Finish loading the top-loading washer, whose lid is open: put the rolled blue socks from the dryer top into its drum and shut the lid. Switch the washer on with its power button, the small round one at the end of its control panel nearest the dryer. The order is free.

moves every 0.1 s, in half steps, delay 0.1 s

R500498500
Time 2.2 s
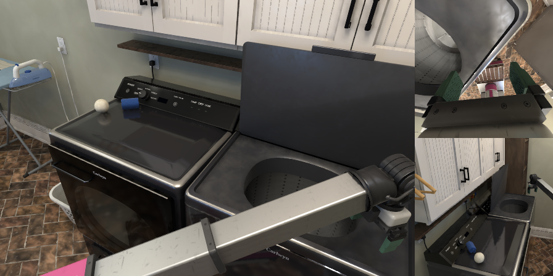C533 R609648371499600500526500404094e586606366

R489498511500500498500
R471496530500500496500
R449494552502500496500
R434494569503500494500
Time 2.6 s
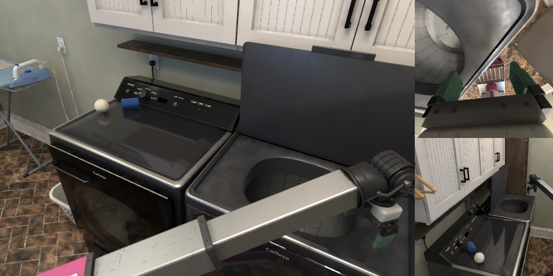C533 R603647377501600501526500404094e579605372

R425494578
R423494580
R423494580502500498500
R423494580
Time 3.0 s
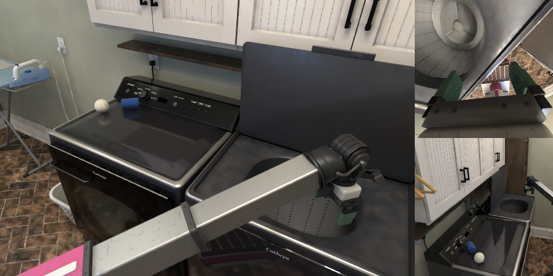C533 R587646394504600501526500404094e562605386

R423494578502500498500
R425492578502500498482
R423492580502500498500
R423494580
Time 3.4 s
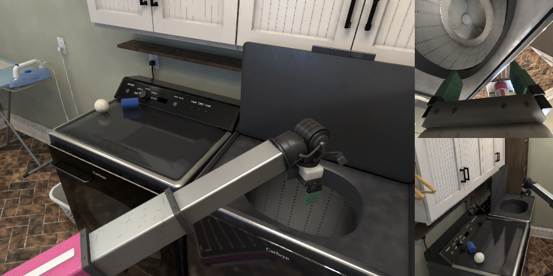C533 R567645413506600502526501404076e545604401

R423496578502500500500
R425494578504500498500
R423492578
R423492580
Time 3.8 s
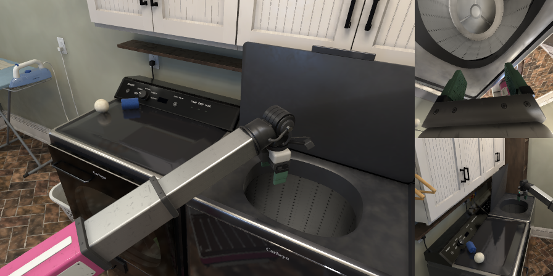C533 R553644428507600504526502404076e529604415

R423494580502500500500
R425494578504500500500
R425494578
R423494578502500500500
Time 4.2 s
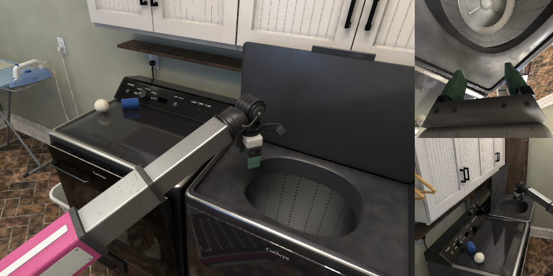C533 R533643448507600505526503404076e513603430

R423494578502500500500
R423492578504500500500
R423492578
R423494578
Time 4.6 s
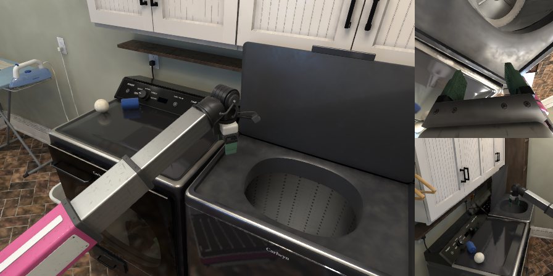C533 R516642465508599507526504404076e497602444

R425494578502500502500
R425492578
R423492578502500502500
R423492578
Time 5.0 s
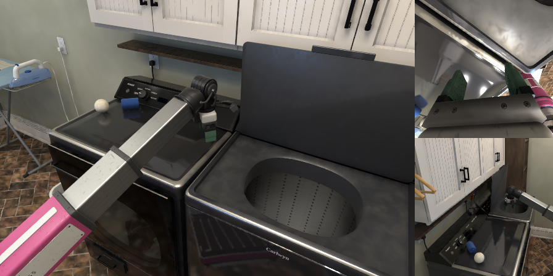C533 R501641480507600507526505404076e482601460

R423492578504500502500
R423492578
R423492576
R425492576
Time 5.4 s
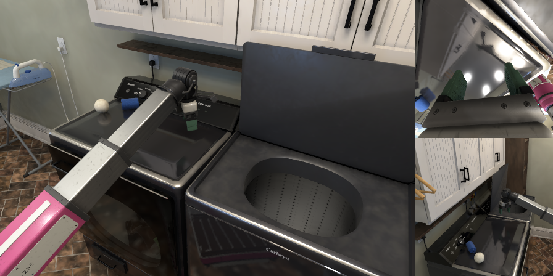C533 R484640498506599508526506404076e467600475

R425494578502500502500
R423494578
R423492576500500504500
R423492576
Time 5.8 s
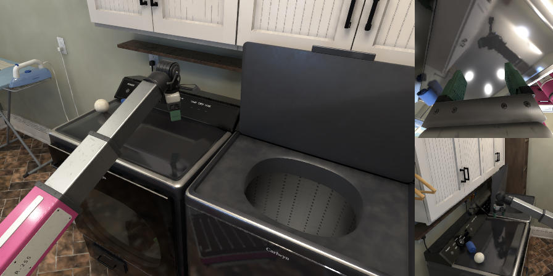C533 R464639517505600508526507404076e453599490

R425494576
R423494576500500504500
R423496578498500504500
R423498578498500504500
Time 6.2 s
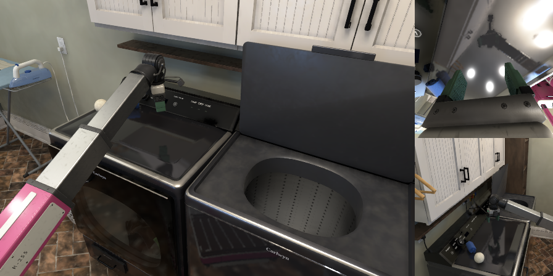C533 R449638532503600507526506403076e438598507

R425500576496500504500
R423502576496500504500
R423504576496500504500
R423504576496500502500
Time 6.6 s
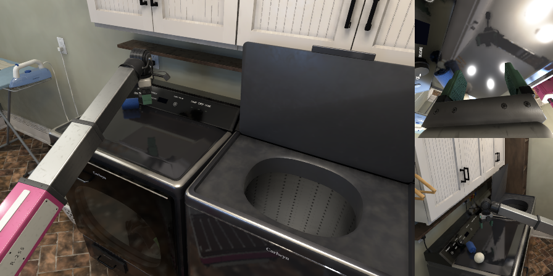C533 R432639549501600503525503403076e424598525

R425506576496500502500
R423508576496500502500
R425510576
R427512574500500502500
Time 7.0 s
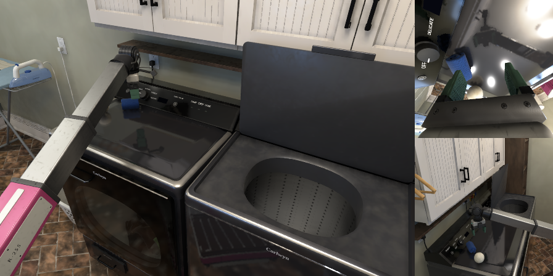C533 R415642566501600500525500403076e409600542

R436510563500500502500
R452508548
R472504528
R491500509
